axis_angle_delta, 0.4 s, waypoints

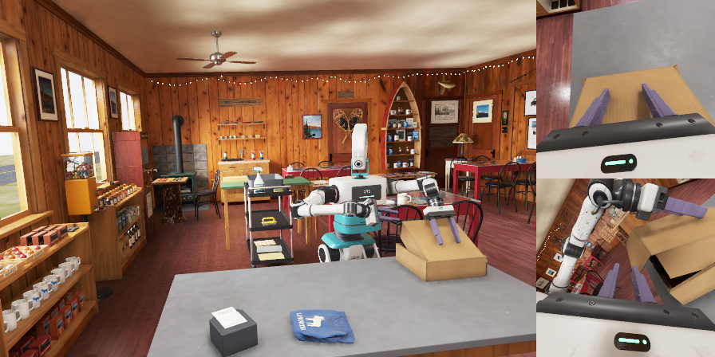R 496 -55 222, 5 97 -23, 56 -22 -80, 29. L 737 51 148, 56 -9 -83, -16 -99 0, 75. Base. Camera 1983 -1166 672, -95 28 -13, 29 96 -4

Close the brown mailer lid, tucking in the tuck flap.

right position: 1.8 6.1 0.8; rotation: -0.85 0.41 0.34 15.7; gripper: 0.0
left position: 0.0 0.0 -0.1; rotation: 0.18 0.94 -0.28 0.1
base: 0.0 0.0 0.0
